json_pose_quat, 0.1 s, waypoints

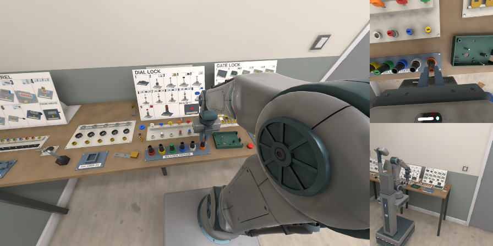R 347 10 83, 0 0 -100, 1 -100 0, 13. Base. Head -7 46. Camera 3 141 562, 69 -8 -72, -11 -99 0
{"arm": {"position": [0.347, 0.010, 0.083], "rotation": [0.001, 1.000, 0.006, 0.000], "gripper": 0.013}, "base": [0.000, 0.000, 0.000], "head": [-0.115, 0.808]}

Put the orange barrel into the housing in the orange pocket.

{"arm": {"position": [0.347, 0.010, 0.075], "rotation": [-0.001, 1.000, 0.004, 0.001], "gripper": 0.000}, "head": [-0.102, 0.810]}
